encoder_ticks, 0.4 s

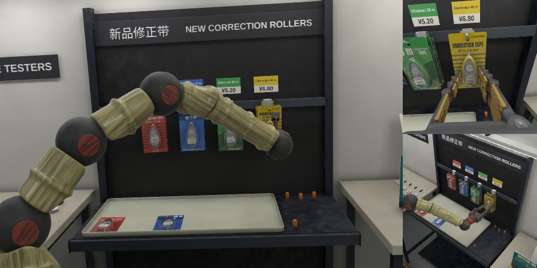R joints 51 42 13 67 105 59 56, 767 -550 255, 99 8 -9, 8 -100 -1, 46. Torso joints 40. Base. Camera -862 -551 566, 97 15 -18, 14 -99 -5
2631,2531,2197,2806,3245,2719,2682,46,40,0,0,2048

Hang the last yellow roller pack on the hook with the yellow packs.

2625,2536,2192,2798,3239,2710,2691,43,40,0,0,2048
